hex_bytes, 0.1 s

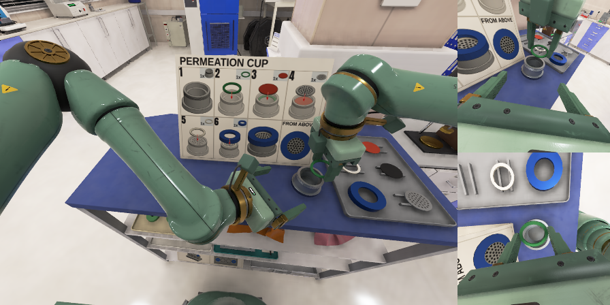R 238 323 247, 19 98 0, 6 -1 -100, 55. L 121 331 191, 81 38 45, 48 0 -88, 104. Base. Camera 1307, 0 74 67, 100 0 0

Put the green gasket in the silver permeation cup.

7C98008347FC81B8028E78008008008008008000E0800800800
